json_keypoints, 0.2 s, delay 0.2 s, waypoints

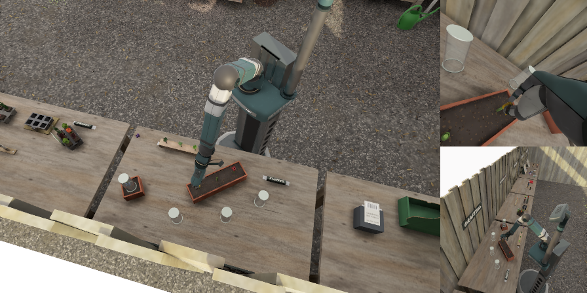R 571 197 127, 0 0 -100, 94 33 0, 3, tips 15 34 124, 16 60 126, 7 44 65. Base. Camera 783 569 1376, -31 -33 -89, -76 65 2
{"arm": {"points": [571.5, 197.2, 246.8, 560.1, 193.3, 126.8, 582.2, 201.1, 126.8], "thumb": [15.0, 33.6, 124.5], "index": [15.6, 59.9, 125.5], "middle": [6.7, 44.2, 64.5]}, "base": [0.0, 0.0, 0.000]}

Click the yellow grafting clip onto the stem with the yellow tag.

{"arm": {"points": [570.3, 196.9, 241.7, 555.1, 191.3, 121.7, 584.9, 201.8, 121.6], "thumb": [15.0, 28.3, 124.5], "index": [14.7, 65.7, 125.6], "middle": [6.7, 44.2, 66.5]}}
